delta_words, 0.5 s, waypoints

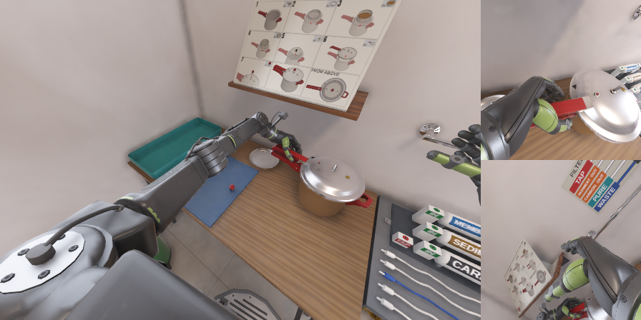R 373 171 219, -46 -16 88, 89 -10 45, 96, tips 15 -12 123, 21 106 124, 4 106 125, -13 107 122, -28 104 102. L 239 469 515, 45 66 -60, -68 -18 -71, 49, tips 15 -13 124, 21 -77 125, 4 -77 125, -13 -79 122, -28 -81 109. Base. Head 26 44. Camera 645, 0 69 72, 100 0 0

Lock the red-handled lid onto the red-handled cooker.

R right 0 tipaway 0 L left 1 up 5 tipaway 1 tipright 1 close 1t500498500i500499500m500499501r500499500l500500500 B500501500
